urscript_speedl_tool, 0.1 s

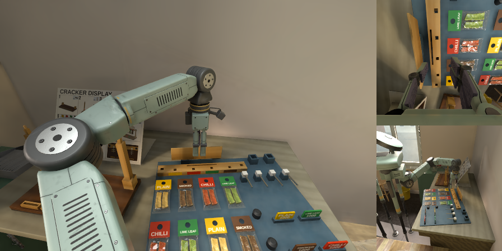R 37 359 479, 1 100 -1, 5 -1 -100, 51. Base. Head -11 29. Camera 505, 0 49 87, 100 0 0

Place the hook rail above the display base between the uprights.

speedl(in_tool([0.052, -0.036, 0.154, 0.01, -0.03, -0.04]), a=5)
rq_move(147)
set_base([0.000, 0.000, 0.00])
set_head([0.00, 0.00])
